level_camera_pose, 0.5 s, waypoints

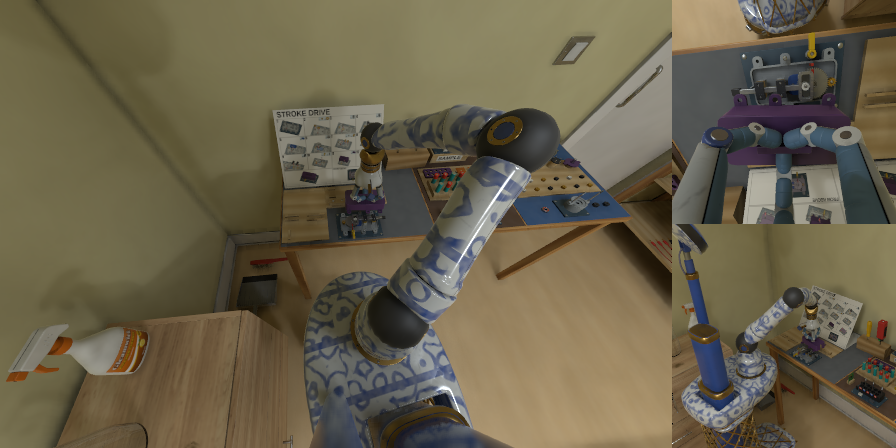R 104 626 512, 1 100 0, -86 1 51, 9, tips 0 -11 132, 9 3 130, -14 8 133. Base. Head -14 57. Camera 728, 0 84 54, 100 0 0
R526657378501600500414501551009t500500500i500500500m500500500 B500500500 E500500

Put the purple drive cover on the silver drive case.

R522660374500600499409501541000t500505497i494504498m510492492 E499500
